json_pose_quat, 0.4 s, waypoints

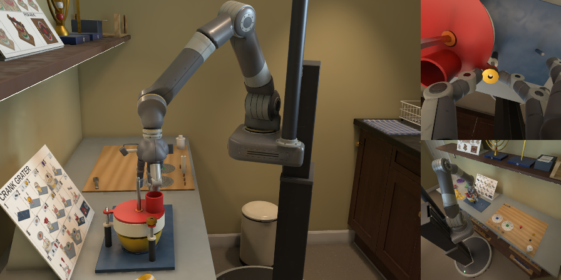R 333 453 154, -5 10 -99, 54 -84 -11, 24, tips 0 -25 176, 30 100 173, 0 22 177, -30 103 173. Base. Camera -135 1534 672, 24 -93 -28, -96 -26 3
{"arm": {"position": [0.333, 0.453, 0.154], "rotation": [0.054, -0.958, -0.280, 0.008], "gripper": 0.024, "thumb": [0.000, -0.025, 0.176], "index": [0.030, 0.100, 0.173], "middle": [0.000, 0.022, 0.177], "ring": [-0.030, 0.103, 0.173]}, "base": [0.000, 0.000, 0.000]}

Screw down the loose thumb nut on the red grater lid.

{"arm": {"rotation": [0.048, -0.989, 0.137, 0.029], "gripper": 0.009, "thumb": [0.000, -0.012, 0.172], "index": [0.030, 0.094, 0.176], "middle": [0.000, 0.007, 0.172], "ring": [-0.030, 0.098, 0.175]}}
